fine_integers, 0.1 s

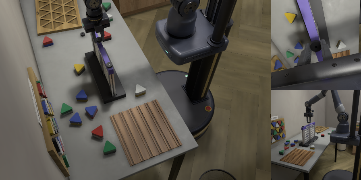R 491 -4 274, -1 0 -100, -100 0 1, 26. Base. Camera 676 913 1167, -21 -53 -82, -93 38 -1
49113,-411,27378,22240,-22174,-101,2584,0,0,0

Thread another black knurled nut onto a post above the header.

49137,-455,26883,22239,-22174,-99,0,-1,2,1
